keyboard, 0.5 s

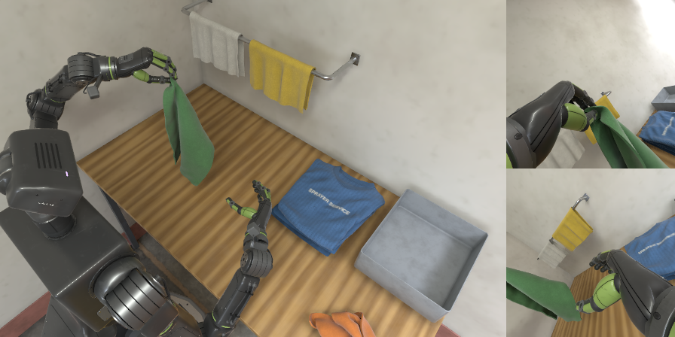R -30 817 598, -61 8 79, 79 -1 61, 80, tips 14 -1 124, 21 94 125, 4 94 125, -13 95 121, -28 94 107. L -232 571 809, 73 66 17, -65 75 -15, 0, tips 18 -45 121, 21 -61 126, 3 -59 125, -12 -53 121, -27 -55 110. Base. Camera 1924, 0 76 65, 100 0 0

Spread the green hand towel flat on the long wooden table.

R> x1 L> d7 r4 w5 i1 q8 l1
